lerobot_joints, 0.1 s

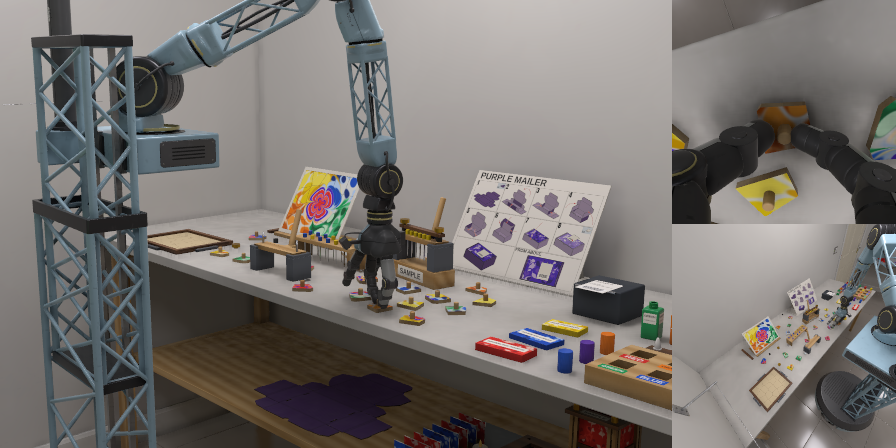R joints 46 56 5 118 -34 7 -84, 455 -357 32, 0 0 -100, 26 97 0, 12, tips 0 -20 176, 30 122 159, 0 15 177, -30 122 159. Torso joints 681. Camera -823 -1824 583, 61 77 -19, 79 -62 0
{"j1.pos": 46.0, "j2.pos": 56.3, "j3.pos": 4.6, "j4.pos": 117.6, "j5.pos": -34.1, "j6.pos": 7.2, "j7.pos": -84.4, "grip.pos": 8, "thumb_x.pos": 0.0, "thumb_y.pos": -19.9, "thumb_z.pos": 176.0, "index_x.pos": 30.3, "index_y.pos": 122.3, "index_z.pos": 158.8, "middle_x.pos": 0.0, "middle_y.pos": 15.1, "middle_z.pos": 177.4, "ring_x.pos": -30.3, "ring_y.pos": 122.3, "ring_z.pos": 158.8, "t1.pos": 681.0}

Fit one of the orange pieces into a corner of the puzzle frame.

{"j1.pos": 46.0, "j2.pos": 56.4, "j3.pos": 4.6, "j4.pos": 117.6, "j5.pos": -34.1, "j6.pos": 7.2, "j7.pos": -84.4, "grip.pos": 0, "thumb_x.pos": 0.0, "thumb_y.pos": -12.3, "thumb_z.pos": 173.0, "index_x.pos": 30.3, "index_y.pos": 114.3, "index_z.pos": 164.8, "middle_x.pos": 0.0, "middle_y.pos": 4.6, "middle_z.pos": 173.8, "ring_x.pos": -30.3, "ring_y.pos": 114.3, "ring_z.pos": 164.8, "t1.pos": 680.9}
